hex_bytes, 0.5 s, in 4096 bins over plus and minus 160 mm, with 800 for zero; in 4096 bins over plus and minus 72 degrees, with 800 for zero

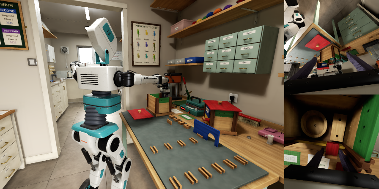R 247 379 1359, 0 100 0, -34 0 94, 63. L -237 145 1424, 71 68 -18, 24 0 97, 128. Base. Camera 1240, 0 20 98, 100 0 0

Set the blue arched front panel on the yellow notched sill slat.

7FF7FE6858008008007FD800800800800800800000800800800
